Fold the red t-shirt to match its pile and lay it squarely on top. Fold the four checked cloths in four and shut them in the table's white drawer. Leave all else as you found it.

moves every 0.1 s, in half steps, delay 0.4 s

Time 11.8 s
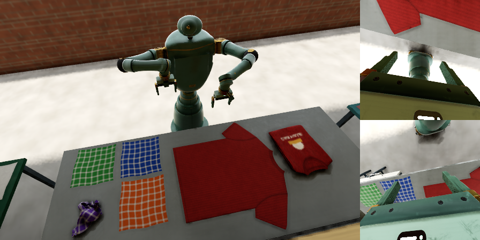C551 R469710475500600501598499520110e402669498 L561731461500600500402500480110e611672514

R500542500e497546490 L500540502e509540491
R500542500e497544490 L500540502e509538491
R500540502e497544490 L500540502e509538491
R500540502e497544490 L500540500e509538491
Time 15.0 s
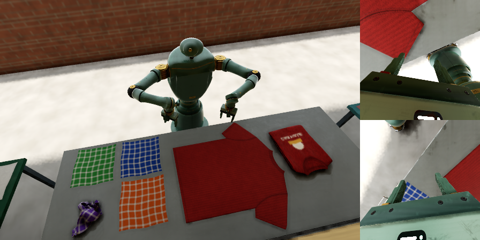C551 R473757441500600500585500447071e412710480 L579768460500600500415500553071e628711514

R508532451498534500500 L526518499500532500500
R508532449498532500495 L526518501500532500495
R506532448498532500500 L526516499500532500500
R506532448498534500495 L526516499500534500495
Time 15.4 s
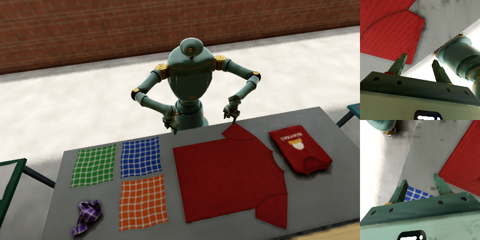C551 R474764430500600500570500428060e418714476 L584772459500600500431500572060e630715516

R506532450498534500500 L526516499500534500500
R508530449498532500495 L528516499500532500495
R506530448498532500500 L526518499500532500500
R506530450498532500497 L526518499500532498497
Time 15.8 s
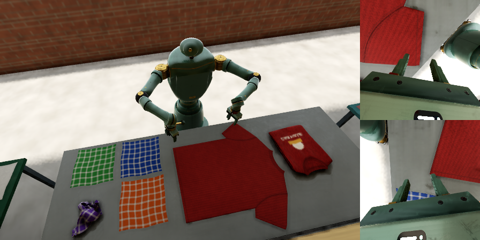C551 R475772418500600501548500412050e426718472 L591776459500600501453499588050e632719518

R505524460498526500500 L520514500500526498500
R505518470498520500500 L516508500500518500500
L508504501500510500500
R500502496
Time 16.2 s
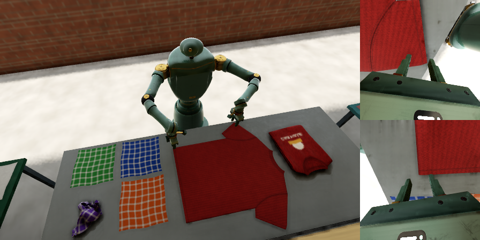C551 R476778409500600501529501404042e437721469 L596780458500600501472499596042e634723520

R498498500
hold
L500498502
hold
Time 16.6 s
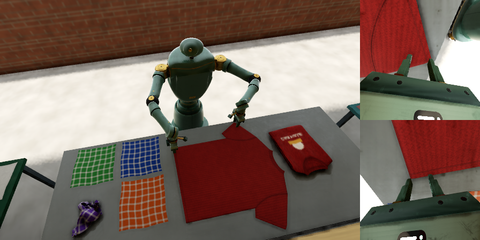C551 R477781405500600500520500402042e442723468 L598781458500600501480499598042e634724521

hold
R500496502
hold
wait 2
R502506502 L500506502
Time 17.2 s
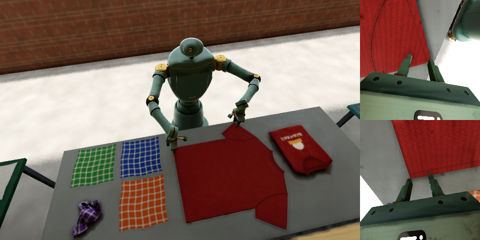C551 R477781405500600500520500402042e442723468 L598781458501600501480499598042e634724521

R504514504 L502514504
R503526508500502500500 L503524506498500502500
R503530510 L503528508
R501526510 L503526508
R501518508 L504518504
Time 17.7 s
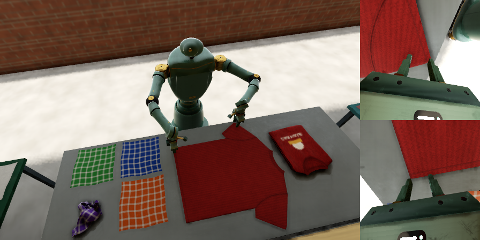C551 R477783405500600500520500402042e442723468 L598783459501600501480500598042e634725521

R502510504 L502510504
hold
R500500502
L500498500
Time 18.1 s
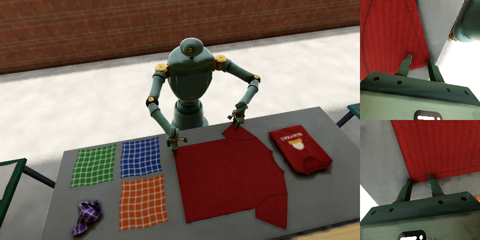C551 R478788407500600500519500402042e441726469 L599788460500600500480500598042e635728523

hold
R500502502 L500500500
R500504502 L500504502
L500506502
L500506500
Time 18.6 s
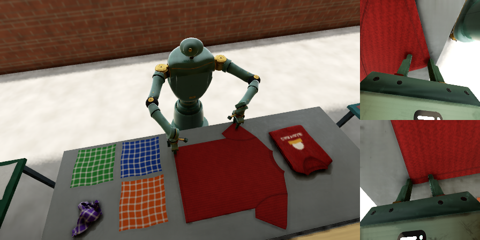C551 R478788407500600500519500402042e441727469 L599788460500600500480500598042e635728523

hold
R500504500
hold
hold
R500504502500500502490 L500506502500500500490
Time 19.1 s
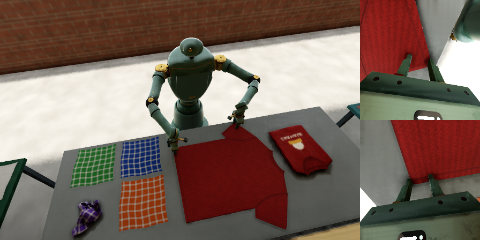C551 R478788407500600500519499402042e441727469 L599789460500600500480500598042e635728523

R500504502500500502490 L500506502500500500490
R500504502502500500503
R500506500 L500504500500500500503
R500506500502500500490 L500504500500500500494
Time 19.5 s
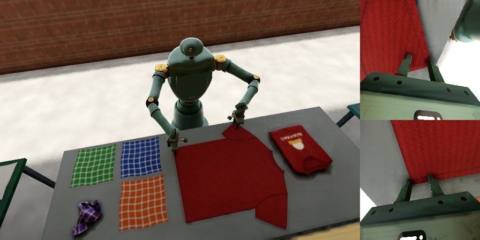C551 R478788407500600499519499402032e441727469 L599789460500600500480500598033e635728523

R500506500500500500490 L500506500500502500490
L500506502500502498490
R498506502502500500503 L500506502500500498503
R498506502502500500494 L502506502500500500494
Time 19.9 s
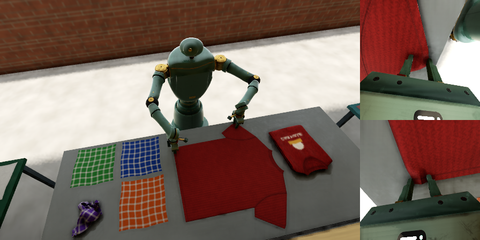C551 R478788407500600500519500402026e441727469 L599789460499600499480501598026e635728523

L502506500500500500490
hold
hold
R500506502502500500492 L500506502500500500494
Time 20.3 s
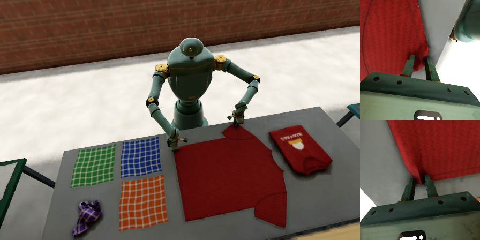C551 R478788407500600500519500402021e441727469 L599789460500600499481501598020e635728523

hold
R500506502500500500496 L500506500502500500495
hold
L500506502500500498495
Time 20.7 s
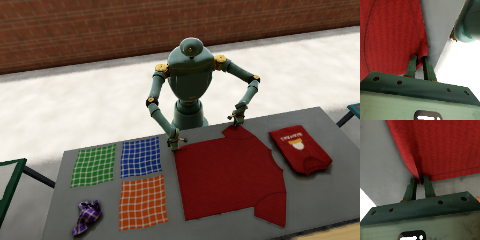C551 R478788407500600500519500402012e441727469 L599789460500600499481501598013e635728523

hold
L500506502500500500500
hold
hold
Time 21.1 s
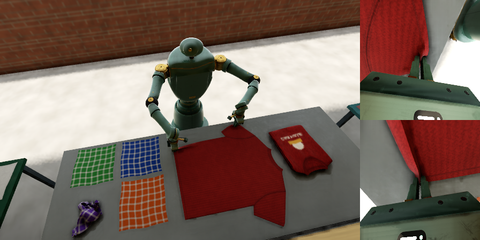C551 R478788407500600499519499402007e441727469 L598789460500600499480501598004e635728523

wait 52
R497500506502498502500 L499500506502500500500
R496494514 L498492514
R493490527502498500495 L497486528502500500500
R489488539 L493484540
R489492547 L491490547502500500500
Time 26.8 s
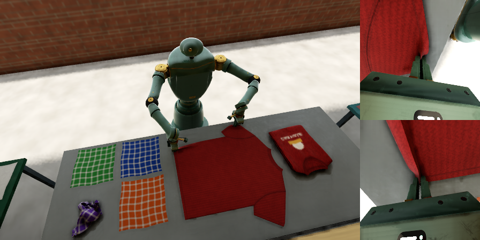C551 R478788407500600499519500402007e440727469 L598788460500600499480501598004e635728523

R491498547 L489496547
R491500547 L491500547
R491500547 L491500547
R490500549 L488500549
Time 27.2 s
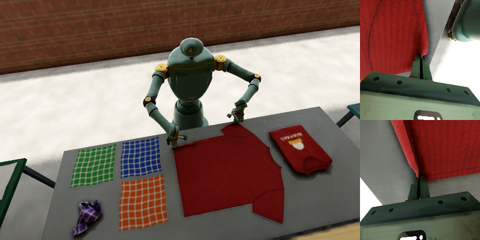C551 R476786413499600500520500402004e432726471 L598786466500600500480500598004e638726528

R490500549 L489500547
R491500547 L491500547
R491500547 L491498547
R491498547 L490498549
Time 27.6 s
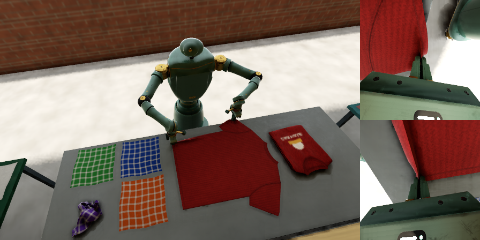C551 R474786423499600500520500402004e423726474 L596786475500600500480500598004e642726533

R491498547 L488500549
R491500547 L489500547
R491500547502500498500 L491500547
R491500547 L491500547
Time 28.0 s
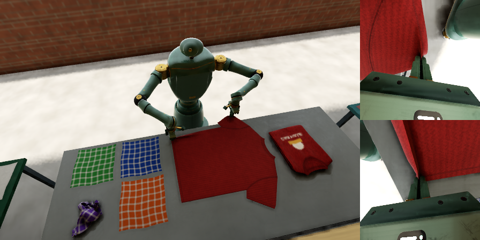C551 R473786432499600500520500402004e416726478 L594786485500600500480500598004e644725538

R490498549 L490500549
R491498547 L491498547
R491498545 L491498545
R492500537 L492500537
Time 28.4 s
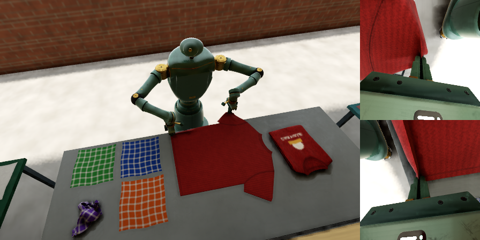C551 R471786442500600500520500402004e410727482 L592786495500600500480500598004e647725544

R493500527 L493500527
R496500516 L496500516
hold
hold
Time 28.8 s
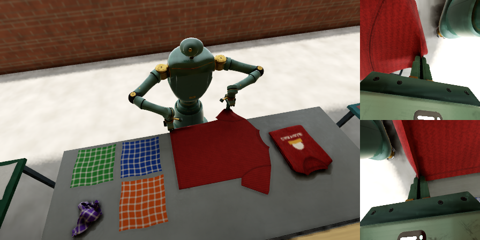C551 R469786452500600500520500402004e405727485 L590786505500600500480500598004e648725548

hold
hold
hold
hold
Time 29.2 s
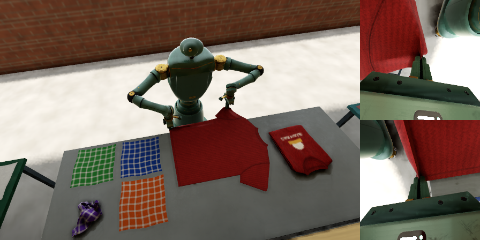C551 R468786454500600501520501402004e404727486 L589786507500600500480500598004e648725549

R500496500502500500500 L500484500502500500500
R500490500504500500500 L500468496504500500500
R500484496506500501500 L501452490508500501500
R503482494508502503500 L504444484510500501500
R503482492508502503500 L505440476510500503500
R501482490508500503500 L505440470508500503500
R501482488508500501500 L506444462508500501500
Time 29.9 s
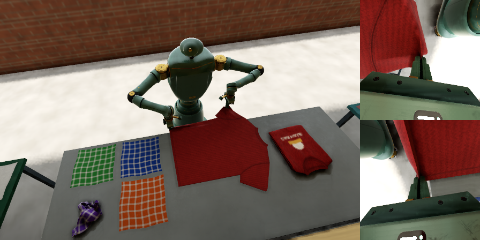C551 R468785454499600502520503402004e405726485 L589782506500600502480498598004e648722548

R502484486508500501500 L509448457508500501500
R502486484508500503500 L510454451510500501500
R504486482508500503500 L510458449508500501500
R504486482508500501500 L510464447508500501500
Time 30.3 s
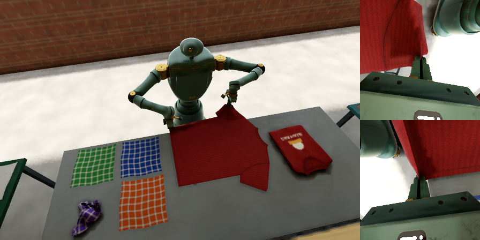C551 R469781452498600508520508402004e408724483 L590769501498600508480491598004e647716543

R502488482508500501500 L512468445506500501500
R502490482508500503500 L513472441506500501500
R504492480506500503500 L513474439506500501500
R505492478506500503500 L513480437506500501500
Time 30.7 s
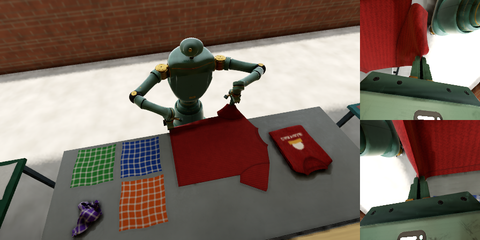C551 R469779449497599514520515403004e412722480 L592760491497599515480485597004e643711534

R503492478506500501500 L513484437506500501500
R502494480508500501500 L513488437506500501500
R502496480508500503500 L513490439506500501500
R504496484 L510494449504500500500
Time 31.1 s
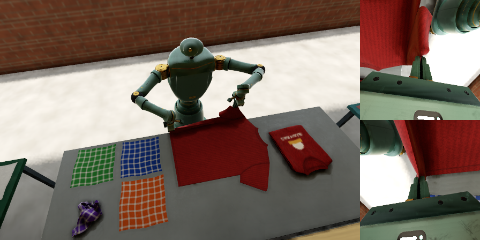C551 R470776444496598520519520404004e416720477 L595754476496598521481479596004e638708525

R503498488502500500500 L508498463502500500500
R500498496502500500500 L504498482
hold
L500500500
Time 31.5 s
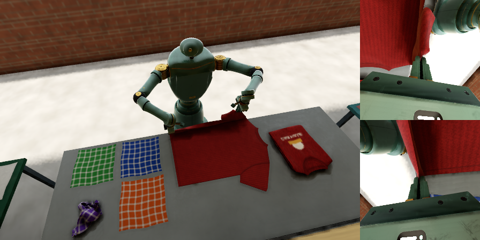C551 R471776440495597525519525405004e421719475 L597752465495597525481474595004e630706516

R500500500
hold
hold
R500498502
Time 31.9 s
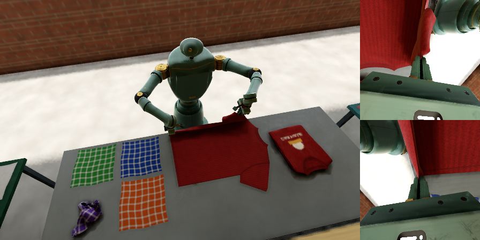C551 R471775439495597526519526405004e422718474 L598751461495597525481474595004e628706515

hold
L500498502
hold
hold
L500498504
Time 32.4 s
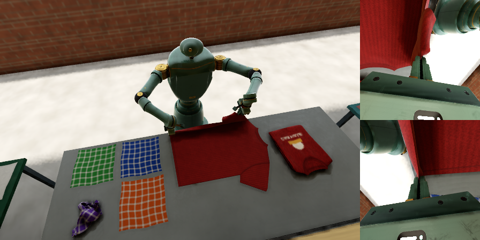C551 R471776439495597525519526405004e422718474 L598752461495597526481474595004e628706514

R500500504 L499498506 B501500500
R499498508 L499498508 B502500500
R497498510 L499498508 B504500500
R497498510 L499498510 B505500500
R497500512 L496500514 B506500500
R496500516 L496500518 B508500500
R496498520 L496498520 B509500500
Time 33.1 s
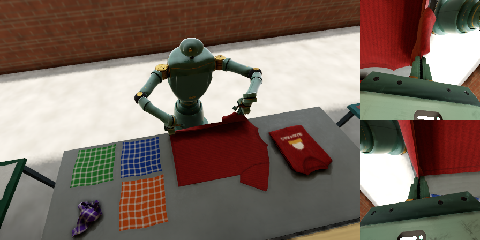C551 R471775439495597525519526405004e421718474 L598751462495597525481474595004e629706514

R495500522 L496498520 B510500500
R495500524 L495498524 B511500500
R495498526 L495498526 B512500500
R495498526 L495500526 B513500500
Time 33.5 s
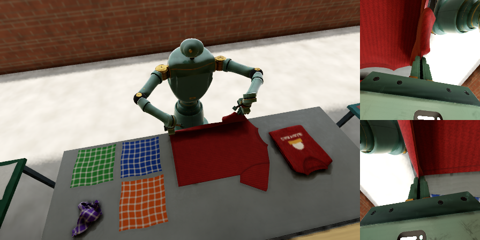C551 R471775439495597525519526405004e420719472 L598751462495597525481474595004e632706514

R495498530e483510510 L493498527 B514500501
R495498530 L493498529 B515500501
R492500531 L492500531 B516500500
R492498533 L492500533 B516500500
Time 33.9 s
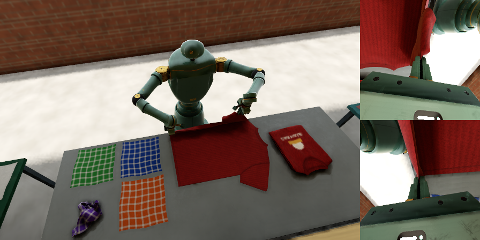C551 R471776439495597525519526405004e417719469 L598751462495597525481474595004e635706512

R492500533 L492498533 B517500500
R494498536 L492498535 B517500500
R494498534 L494498534 B517500500
R494498536 L494498536 B517500500
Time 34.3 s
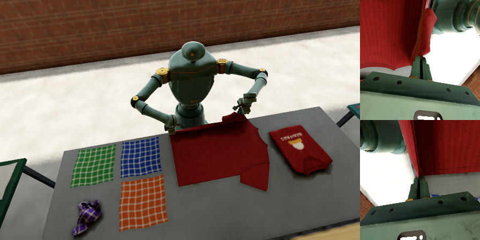C551 R471776439494597525519526405004e414721465 L598752462495597525481474595004e640705509

R492498537 L492498535 B518500500
R492500535 L492500535 B518500501
R492500535 L492500535 B518500501
R494498536 L492498535 B517500500
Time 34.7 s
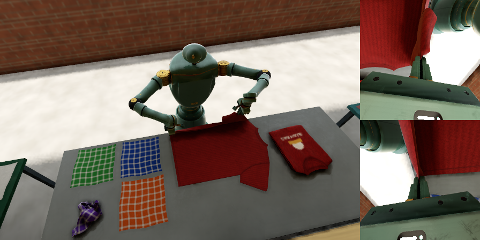C551 R471775439494597525519526405004e412721461 L598751462495597525481474595004e644705507

R492498535 L492498535 B517500500
R492500533502500498500 L492498533 B517500500
R492500531 L494500532 B516500500
R495498530 L495500530 B515500500
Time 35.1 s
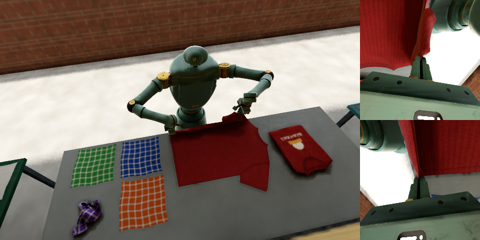C551 R472776439494597525520526405004e410722456 L598752462495597525481474595004e648705504

R495496530 L494498532 B515500500
R495498528 L493498529 B514500500
R495500526 L493498525 B513500500
R493500525 L495498524 B512500501
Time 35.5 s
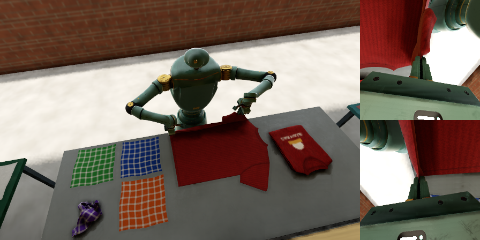C551 R471776439495597526520526406004e408722453 L598752462495597525481474595004e651705501

R495498524 L495498522 B511500501
R496498520 L495500522 B510500500
R496500518 L496498520 B509500500
R496500516 L496498516 B508500500
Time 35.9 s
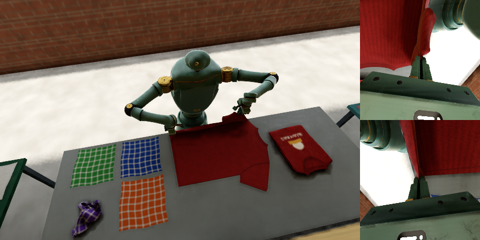C551 R472775439495597525520526405004e407722450 L598751462495597525481474595004e653705498

R498498514 L497498512 B506500500
R499498510 L497500510 B505500500
R497498510 L497500510 B504500500
hold
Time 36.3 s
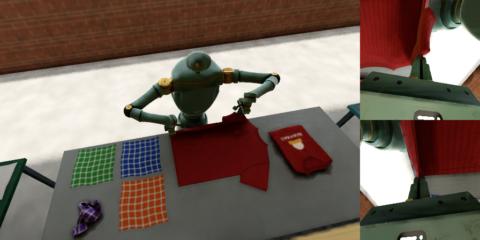C551 R472776438494597526520526406004e407722447 L599751462495597525480474595004e655705497

hold
hold
hold
hold
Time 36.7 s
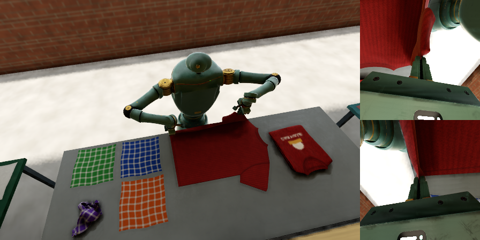C551 R472776438494597526520526406004e406722446 L598752462495597525481474595004e656705496

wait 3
L500500498
R500500498 L501500488502500500500
R501500492502500500500 L505500474
R500500486504500500500 L507502455504500500500
R500500482506500501500 L511506441506500501500
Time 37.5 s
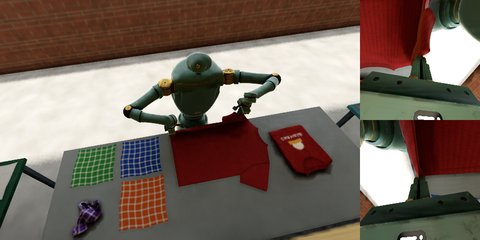C551 R472775438494596526520526406004e406722446 L598752462495597526481474595004e656705496

R502502480508502501500 L512510435506500501500
R502502480508502503500 L512512435506500501500
R502502480506500503500 L512514435506500501500
R502504480506500503500 L511518437506500501500
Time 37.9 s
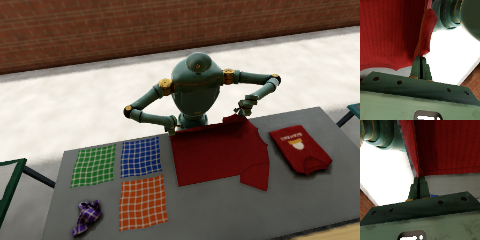C551 R472776436494596528520529406004e407722445 L600752453494596529481471594004e653705490

R502506480506500501500 L513524439506500501500
R504508480508500501500 L513528441506500503500
R504508482508500503500 L512534445506500503500
R502510484508500503500 L510538447506500501500
